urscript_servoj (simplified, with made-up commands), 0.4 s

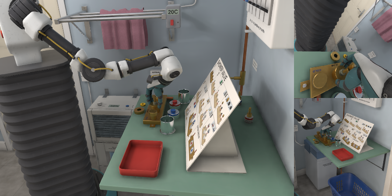R joints 35 25 62 56 -112 -105, 462 -343 62, 0 0 -100, -23 97 0, 43, tips 17 17 124, 24 75 125, 7 75 125, -10 42 56, -22 42 51. Torso joints 449. Base. Camera 28 -1309 592, 34 84 -43, 91 -41 -7
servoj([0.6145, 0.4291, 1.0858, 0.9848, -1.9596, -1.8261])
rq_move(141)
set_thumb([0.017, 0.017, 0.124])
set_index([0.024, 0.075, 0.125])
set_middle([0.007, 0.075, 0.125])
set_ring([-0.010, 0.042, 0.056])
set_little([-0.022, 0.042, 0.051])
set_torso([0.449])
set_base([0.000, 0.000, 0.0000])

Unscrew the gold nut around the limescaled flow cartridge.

servoj([0.4146, 0.5281, 1.3582, 1.1358, -1.6916, -1.3589])
rq_move(110)
set_thumb([0.017, 0.011, 0.125])
set_index([0.024, 0.082, 0.125])
set_middle([0.007, 0.082, 0.126])
set_ring([-0.011, 0.042, 0.058])
set_little([-0.021, 0.041, 0.053])
set_base([0.000, 0.000, -0.0004])
